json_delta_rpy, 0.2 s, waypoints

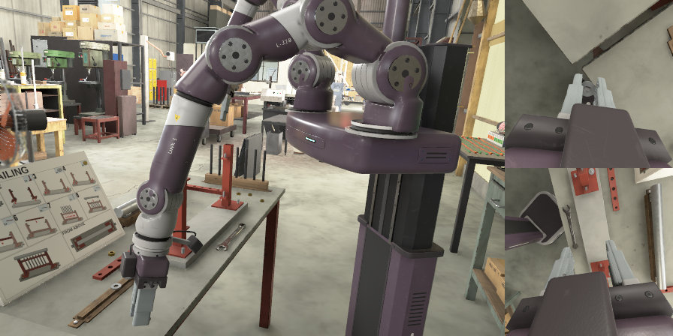R 300 -409 393, 18 29 -94, 85 -53 0, 50. L 502 190 93, 17 9 -98, 23 -97 -5, 21. Base. Camera 453 809 527, -22 -94 -24, -97 22 5

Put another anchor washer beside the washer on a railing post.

{"right": {"position": {"x": 0.0, "y": 0.1, "z": 0.0}}, "left": {"position": {"x": 5.8, "y": -60.3, "z": -0.8}, "rotation": {"roll": -1.6, "pitch": 2.0, "yaw": -15.0}, "grip": 0.00}, "base": {"forward": -0.1, "left": -0.1, "turn_left": 0.0}}
